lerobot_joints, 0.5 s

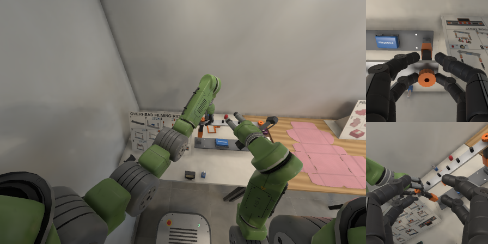R joints -1 -30 48 138 139 118 -90, 458 -199 1255, 87 -1 -50, -33 -77 -55, 45, tips 19 -31 147, 18 30 146, -18 30 146, -18 -30 146. L joints -28 46 23 41 125 141 63, 604 -80 1080, 0 1 -100, 2 100 1, 21, tips 19 19 147, 18 -19 146, -18 -19 146, -18 20 147. Torso joints 825. Base. Camera 110 4 1667, 63 4 -77, 7 -100 0
{"right_j1.pos": -1.0, "right_j2.pos": -30.4, "right_j3.pos": 48.2, "right_j4.pos": 138.2, "right_j5.pos": 138.6, "right_j6.pos": 118.1, "right_j7.pos": -90.1, "right_grip.pos": 35, "right_thumb_x.pos": 18.5, "right_thumb_y.pos": -30.5, "right_thumb_z.pos": 146.5, "right_index_x.pos": 18.4, "right_index_y.pos": 30.1, "right_index_z.pos": 146.0, "right_middle_x.pos": -18.4, "right_middle_y.pos": 30.0, "right_middle_z.pos": 146.2, "right_ring_x.pos": -18.4, "right_ring_y.pos": -30.1, "right_ring_z.pos": 146.4, "left_j1.pos": -28.1, "left_j2.pos": 45.6, "left_j3.pos": 23.1, "left_j4.pos": 40.6, "left_j5.pos": 125.2, "left_j6.pos": 140.5, "left_j7.pos": 62.7, "left_grip.pos": 17, "left_thumb_x.pos": 18.7, "left_thumb_y.pos": 18.6, "left_thumb_z.pos": 146.7, "left_index_x.pos": 18.4, "left_index_y.pos": -18.7, "left_index_z.pos": 146.5, "left_middle_x.pos": -18.4, "left_middle_y.pos": -19.3, "left_middle_z.pos": 146.2, "left_ring_x.pos": -18.4, "left_ring_y.pos": 19.7, "left_ring_z.pos": 146.8, "t1.pos": 825.0, "forward.pos": 0.0, "left.pos": 0.0, "turn_left.pos": 0.0}

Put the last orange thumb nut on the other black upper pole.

{"right_j1.pos": -1.0, "right_j2.pos": -30.4, "right_j3.pos": 48.2, "right_j4.pos": 138.2, "right_j5.pos": 138.6, "right_j6.pos": 118.1, "right_j7.pos": -90.1, "right_grip.pos": 35, "right_thumb_x.pos": 18.5, "right_thumb_y.pos": -30.1, "right_thumb_z.pos": 146.5, "right_index_x.pos": 18.4, "right_index_y.pos": 30.2, "right_index_z.pos": 146.0, "right_middle_x.pos": -18.4, "right_middle_y.pos": 30.1, "right_middle_z.pos": 146.1, "right_ring_x.pos": -18.4, "right_ring_y.pos": -30.2, "right_ring_z.pos": 146.4, "left_j1.pos": -28.3, "left_j2.pos": 46.1, "left_j3.pos": 22.0, "left_j4.pos": 40.5, "left_j5.pos": 125.6, "left_j6.pos": 139.5, "left_j7.pos": 63.5, "left_grip.pos": 31, "left_thumb_x.pos": 18.7, "left_thumb_y.pos": 28.0, "left_thumb_z.pos": 146.8, "left_index_x.pos": 18.4, "left_index_y.pos": -28.6, "left_index_z.pos": 146.5, "left_middle_x.pos": -18.4, "left_middle_y.pos": -19.5, "left_middle_z.pos": 144.2, "left_ring_x.pos": -18.4, "left_ring_y.pos": 18.6, "left_ring_z.pos": 143.6, "t1.pos": 824.9, "forward.pos": -0.1, "left.pos": 0.0, "turn_left.pos": 0.0}
